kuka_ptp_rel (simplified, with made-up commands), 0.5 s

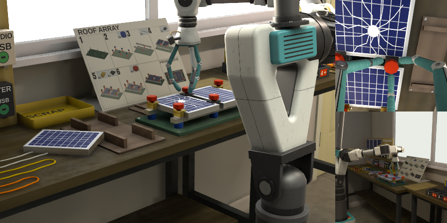R joints 116 53 -108 89 -79 87 -122, 584 -267 72, 0 0 -100, 91 -41 0, 37, tips 0 -25 199, 22 13 199, -21 12 199. Torso joints 252. Base. Camera -681 981 525, 71 -65 -29, -68 -74 0

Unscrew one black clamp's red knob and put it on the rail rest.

PTP_REL {A1 1.75, A2 -0.20, A3 -2.57, A4 -0.08, A5 1.55, A6 -1.23, A7 59.24}
GRIP(37.7)
